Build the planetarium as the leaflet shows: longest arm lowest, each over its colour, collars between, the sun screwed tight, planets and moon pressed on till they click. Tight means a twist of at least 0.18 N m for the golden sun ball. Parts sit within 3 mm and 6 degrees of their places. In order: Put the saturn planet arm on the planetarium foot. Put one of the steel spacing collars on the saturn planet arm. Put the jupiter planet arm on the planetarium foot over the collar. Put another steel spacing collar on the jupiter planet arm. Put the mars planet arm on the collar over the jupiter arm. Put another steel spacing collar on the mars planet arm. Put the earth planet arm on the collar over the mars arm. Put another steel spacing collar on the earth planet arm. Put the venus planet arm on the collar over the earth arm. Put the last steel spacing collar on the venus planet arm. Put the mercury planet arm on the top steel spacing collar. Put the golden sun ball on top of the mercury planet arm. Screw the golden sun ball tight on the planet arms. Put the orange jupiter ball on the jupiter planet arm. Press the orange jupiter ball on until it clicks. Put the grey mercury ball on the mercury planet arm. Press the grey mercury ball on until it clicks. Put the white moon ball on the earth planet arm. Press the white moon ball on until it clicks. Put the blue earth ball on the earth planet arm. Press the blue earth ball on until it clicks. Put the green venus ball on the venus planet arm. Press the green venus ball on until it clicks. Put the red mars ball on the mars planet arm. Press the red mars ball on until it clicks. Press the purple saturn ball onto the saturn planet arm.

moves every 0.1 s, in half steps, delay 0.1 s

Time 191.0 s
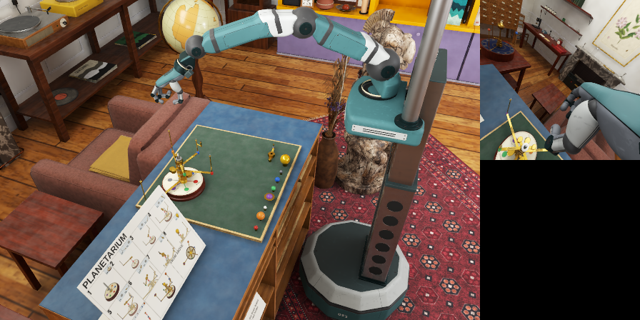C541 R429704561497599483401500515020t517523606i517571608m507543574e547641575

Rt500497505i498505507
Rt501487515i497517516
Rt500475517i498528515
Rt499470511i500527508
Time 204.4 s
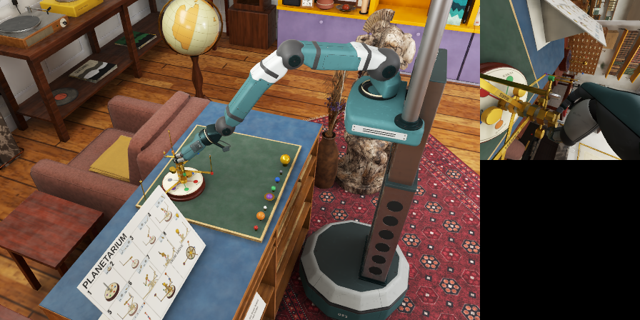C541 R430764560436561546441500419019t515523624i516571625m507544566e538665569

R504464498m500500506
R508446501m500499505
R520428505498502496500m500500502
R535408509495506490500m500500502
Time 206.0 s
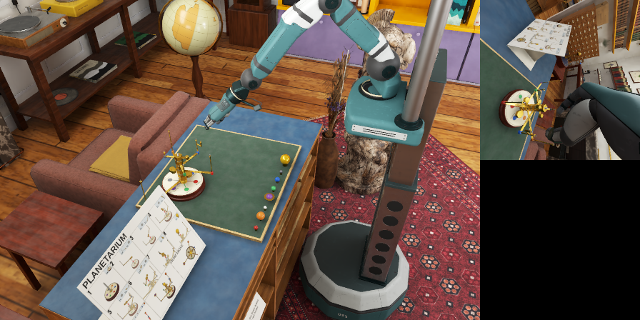C541 R467730564465585539426500433020t515522624i515572625m507544575e564620573

hold
B499500502
B498500507
B496500515
B493500524
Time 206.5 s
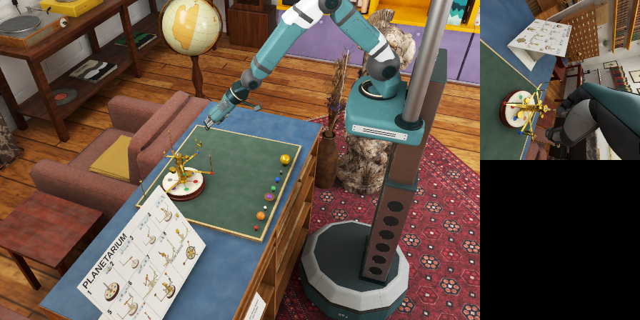C541 R467730562464585538427500432020t515522624i515572625m507544575e565620571

R500500498 B490500532
R502500498 B487500540
B485499548
R502502498 B483499554
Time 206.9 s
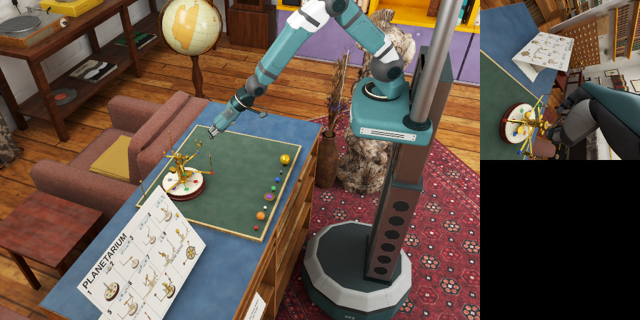C541 R472730547462585535432500426020t515522624i515572625m507544575e569620565

B481499560
B480499565
B478498572
B476498577
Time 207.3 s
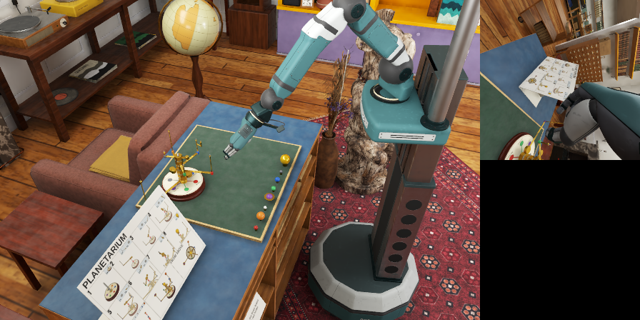C541 R489730513455585527448500415020t515522624i515572625m507544575e582620548

R502502498 B475498579
B474498582
B474498585
B473498586
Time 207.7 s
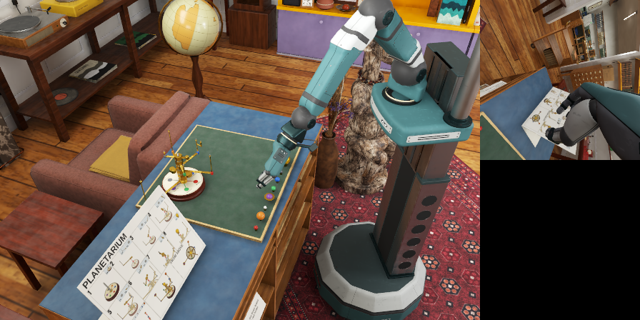C541 R518730478450585516469500405020t515522624i515572625m507544575e600620534

B473498587
B473498588
B473497587
B473498584
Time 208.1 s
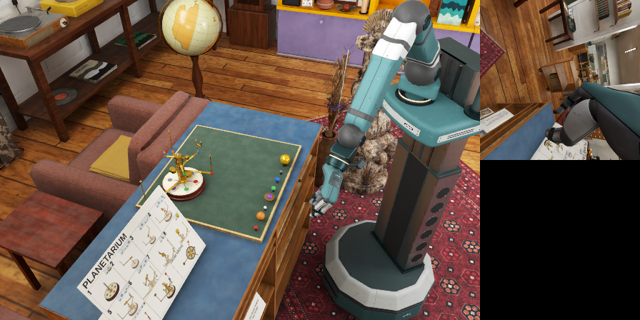C541 R551730453448585505491500400020t515522624i515572625m507544575e616620526

B474498581
B476498578
B477498575
B478498571
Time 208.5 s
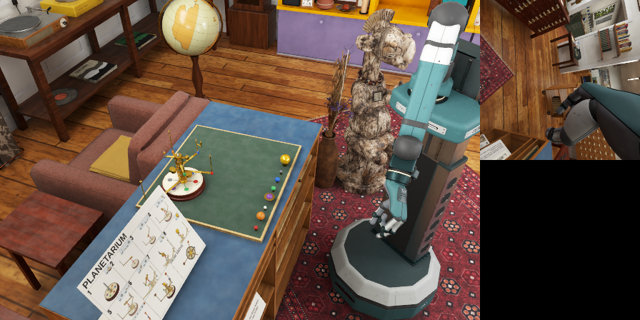C541 R598730432448585491517500402020t515522624i515572625m507544575e644620520

B480498564
B482498558
R498502500 B483499552
R498502500 B486499545
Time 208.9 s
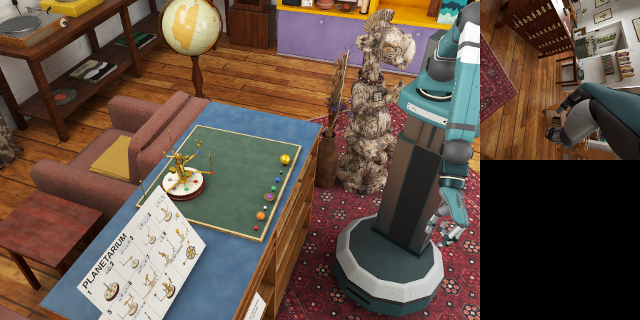C541 R632730426451585482535500406020t515522624i515572625m507544575e661620520

B488499538
R498502500 B491499531
B493499523
R498502500 B496499515
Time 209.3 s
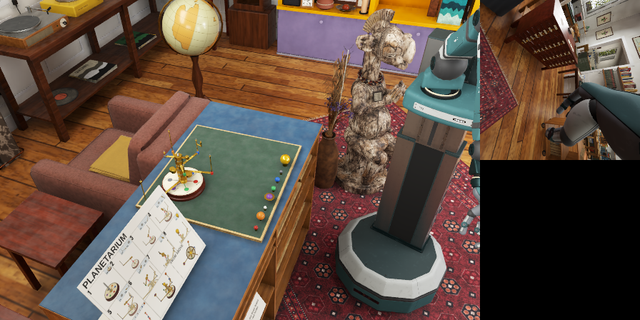C541 R651730425453585477544500410020t515522624i515572625m507544575e670620521

R496504500
B505499502
B514499500
B524499502
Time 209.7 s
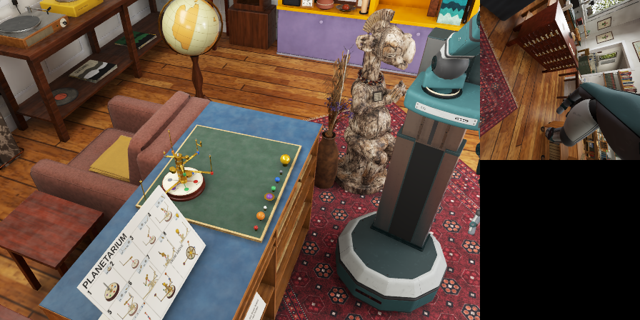C541 R654730425453585476546500411020t515522624i515572625m507544575e670620521

R498504496 B534500505
B544500507
B552500506
B558500505
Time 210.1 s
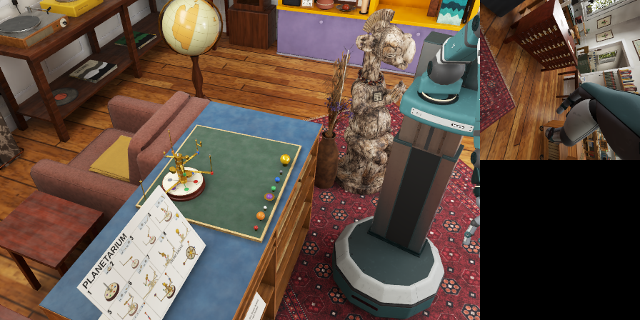C541 R646730414453585476545500411020t515522624i515572625m507544575e662620511

B564500505
B568501505
B571501505
B572501504
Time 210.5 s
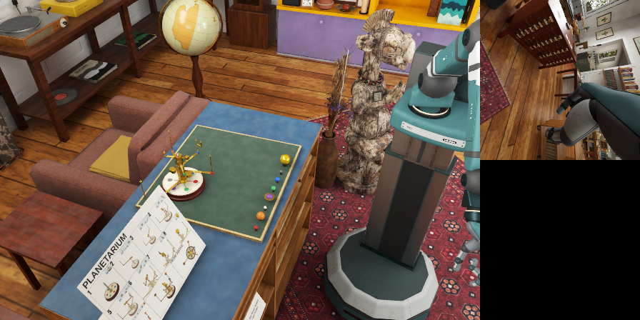C541 R630730390453585476546500411020t515522624i515572625m507544575e643620484

B572501502
B570501502
B566501501
B562501501
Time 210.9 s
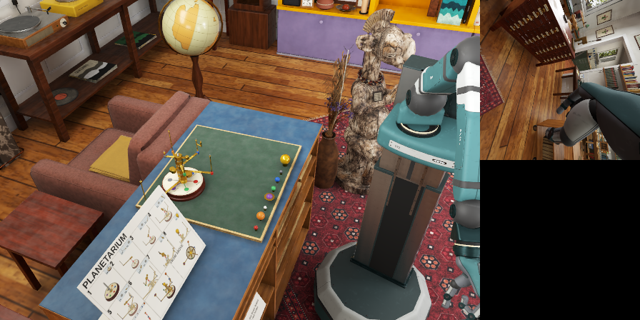C541 R615730369454585476546500411020t515522624i515572625m507544575e631620466

B555501500
B547501499
B538500499
B529500499
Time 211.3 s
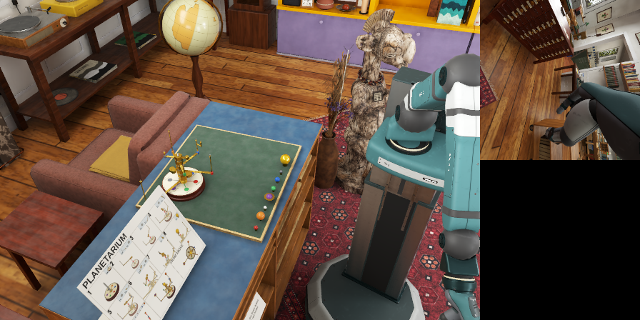C541 R602730349454585476547500412020t515522624i515572625m507544575e618620447

B519500499
hold
B502500496
B501500490
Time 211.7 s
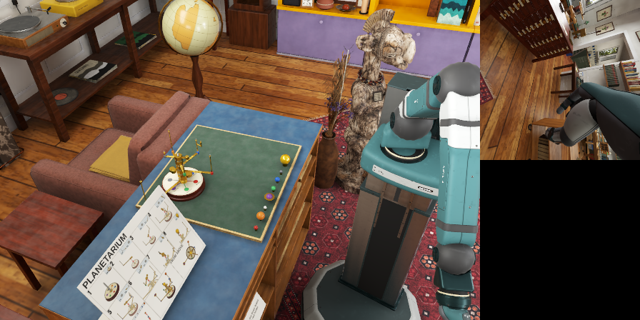C541 R597730342454585476547500412020t515522624i515572625m507544575e612620440

B502500481
B503500472
R496504500 B505500464
B506500457
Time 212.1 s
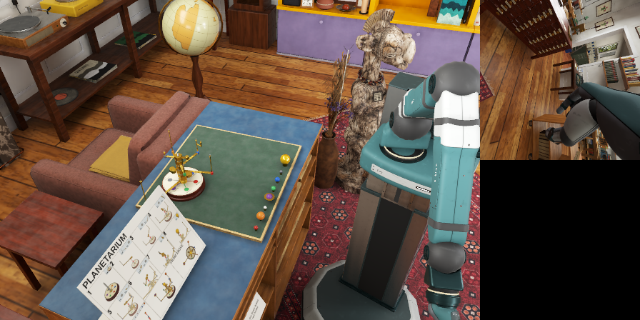C541 R589730344453585478543500410020t515522624i515572625m507544575e609620440

B506500451
R498502500 B507500444
B508500438
B509500431
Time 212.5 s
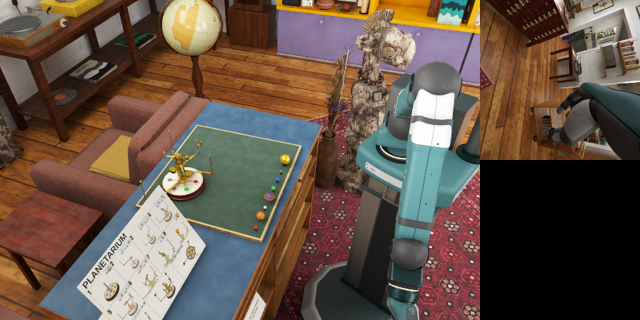C541 R562730350449585486528500404020t515522624i515572625m507544575e594620442

B510500426
R498502502 B510500422
B511500419
R498502502 B511499416
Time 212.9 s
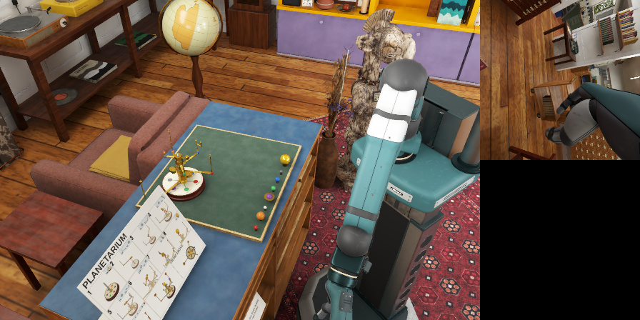C541 R531730362448585495509500400020t515522624i515572625m507544575e582620446

B511499413
B511499412
B512499412
B512499411
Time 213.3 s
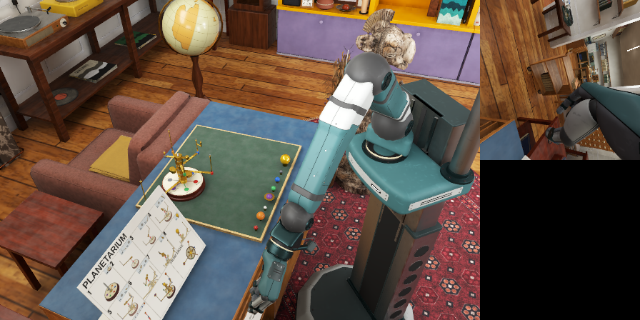C541 R495730387448585508485500401020t515522624i515572625m507544575e565620455

B512499413
B511499414
B511499417
B510499420
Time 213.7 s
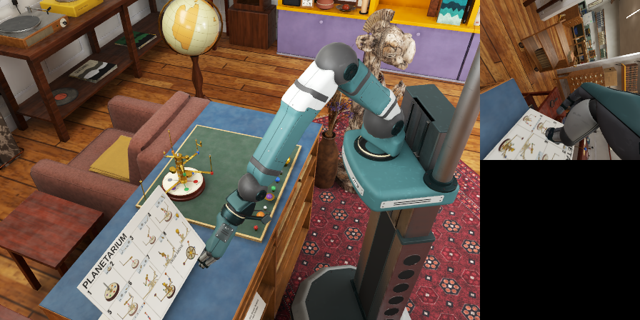C541 R463730425452585522458500409020t515522624i515572625m507544575e548620473

B510499425
B510500429
B509500435
B508500440
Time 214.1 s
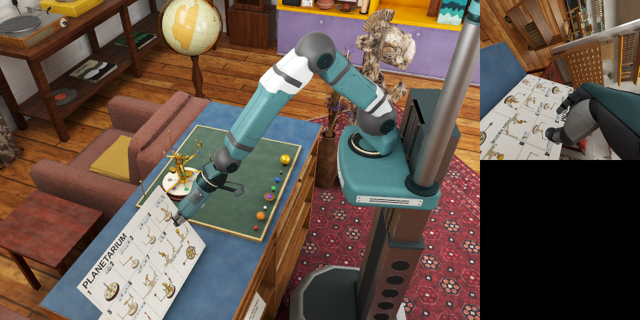C541 R447730458458585532440500420020t515522624i515572625m507544575e540620487

B507500447
B506500454
R500502498 B505500461
B504500469
